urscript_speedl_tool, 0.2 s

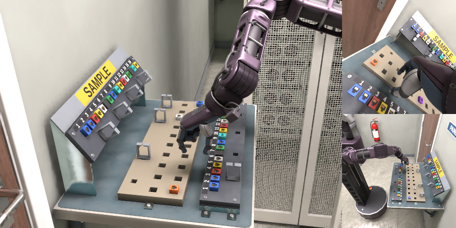R 33 510 769, 1 100 0, -98 0 20, 23, tips 13 14 104, 13 65 105, 6 36 62, -8 33 56, -18 33 50. Base. Camera 597, -2 47 88, 100 5 0

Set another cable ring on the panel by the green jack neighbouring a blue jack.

speedl(in_tool([-0.067, 0.212, -0.002, 0.00, 0.00, 0.00]), a=5)
rq_move(172)
set_thumb([0.000, 0.000, 0.000])
set_index([0.000, 0.000, 0.000])
set_middle([0.000, 0.000, 0.000])
set_ring([0.000, 0.000, -0.005])
set_little([0.000, 0.000, 0.000])
set_base([0.000, 0.000, 0.00])
